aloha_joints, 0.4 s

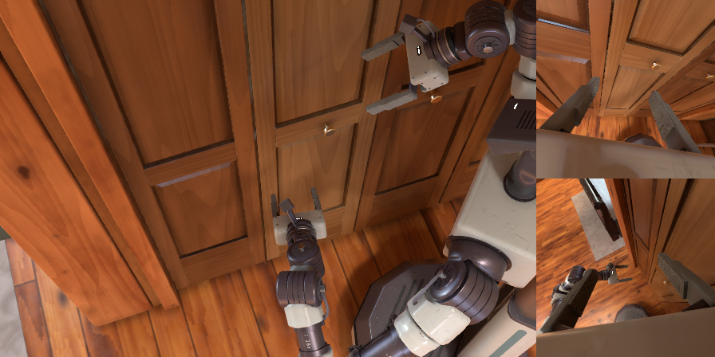R joints 164 27 -84 113 -74 29 -12, 375 -12 1436, 68 36 -64, 47 -88 1, 104. L joints 33 48 -24 132 -62 -16 -95, 483 87 1010, 47 -73 -49, -82 -57 6, 83. Torso joints 731. Camera 184 725 2611, 21 -37 -90, -89 -45 -3
[0.577, 0.832, -0.427, 2.301, -1.075, -0.286, -1.652, 0.79, 2.858, 0.467, -1.462, 1.976, -1.286, 0.504, -0.203, 1.00, 0.731]

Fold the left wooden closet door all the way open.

[0.684, 0.556, -0.650, 2.230, -1.174, -0.557, -1.468, 0.58, 2.858, 0.468, -1.462, 1.977, -1.286, 0.504, -0.202, 1.00, 0.731]
